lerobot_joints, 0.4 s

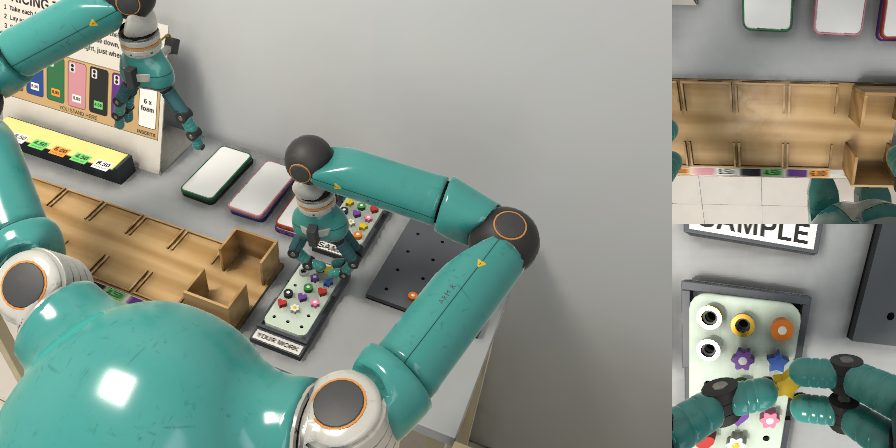R joints 132 49 -70 114 -76 102 -7, 423 -45 57, 3 -11 -99, 21 -97 11, 6, tips 0 -12 129, 12 11 131, -12 11 131. L joints 159 88 -81 103 -55 115 -33, 427 266 245, 0 0 -100, 0 -100 0, 126, tips 0 75 145, 12 -74 147, -12 -74 147. Torso joints 257. Base. Camera -287 -416 928, 65 33 -69, 45 -89 0
{"right_j1.pos": 131.7, "right_j2.pos": 49.4, "right_j3.pos": -69.6, "right_j4.pos": 114.0, "right_j5.pos": -75.6, "right_j6.pos": 101.7, "right_j7.pos": -7.2, "right_grip.pos": 5, "right_thumb_x.pos": 0.0, "right_thumb_y.pos": -12.2, "right_thumb_z.pos": 129.1, "right_index_x.pos": 11.5, "right_index_y.pos": 10.9, "right_index_z.pos": 130.6, "right_middle_x.pos": -11.5, "right_middle_y.pos": 10.6, "right_middle_z.pos": 130.6, "left_j1.pos": 159.0, "left_j2.pos": 87.5, "left_j3.pos": -81.2, "left_j4.pos": 103.5, "left_j5.pos": -55.3, "left_j6.pos": 115.0, "left_j7.pos": -32.6, "left_grip.pos": 100, "left_thumb_x.pos": 0.0, "left_thumb_y.pos": 75.1, "left_thumb_z.pos": 145.4, "left_index_x.pos": 11.5, "left_index_y.pos": -74.1, "left_index_z.pos": 146.5, "left_middle_x.pos": -11.5, "left_middle_y.pos": -74.1, "left_middle_z.pos": 146.5, "t1.pos": 257.4, "forward.pos": 0.0, "left.pos": 0.0, "turn_left.pos": 0.0}

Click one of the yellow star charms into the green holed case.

{"right_j1.pos": 134.5, "right_j2.pos": 40.5, "right_j3.pos": -71.1, "right_j4.pos": 111.7, "right_j5.pos": -75.1, "right_j6.pos": 100.1, "right_j7.pos": -0.8, "right_grip.pos": 0, "right_thumb_x.pos": 0.0, "right_thumb_y.pos": -9.8, "right_thumb_z.pos": 127.8, "right_index_x.pos": 11.5, "right_index_y.pos": 8.0, "right_index_z.pos": 129.2, "right_middle_x.pos": -11.5, "right_middle_y.pos": 7.8, "right_middle_z.pos": 129.3, "left_j1.pos": 159.2, "left_j2.pos": 87.4, "left_j3.pos": -81.1, "left_j4.pos": 103.4, "left_j5.pos": -55.2, "left_j6.pos": 115.1, "left_j7.pos": -32.6, "left_grip.pos": 100, "left_thumb_x.pos": 0.0, "left_thumb_y.pos": 75.1, "left_thumb_z.pos": 145.4, "left_index_x.pos": 11.5, "left_index_y.pos": -74.1, "left_index_z.pos": 146.5, "left_middle_x.pos": -11.5, "left_middle_y.pos": -74.1, "left_middle_z.pos": 146.5, "t1.pos": 256.3, "forward.pos": -0.2, "left.pos": 0.0, "turn_left.pos": 0.0}
